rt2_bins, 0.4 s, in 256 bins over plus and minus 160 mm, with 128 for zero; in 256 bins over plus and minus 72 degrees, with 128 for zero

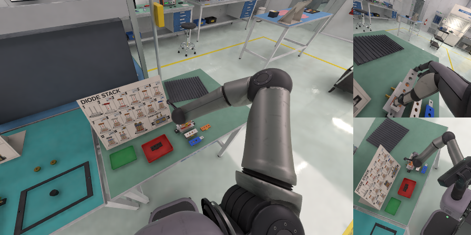R 528 -212 133, 46 9 -88, 19 -98 0, 55, tips 14 -6 104, 13 86 105, 6 37 53, -9 36 47. Base. Head -18 52. Camera 122 -25 675, 58 -19 -79, -31 -95 0

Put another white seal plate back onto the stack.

0 129 126 120 128 128 128 129 128 128 128 128 128 128 128 128 128 128 128 128 128 128 128 128 128
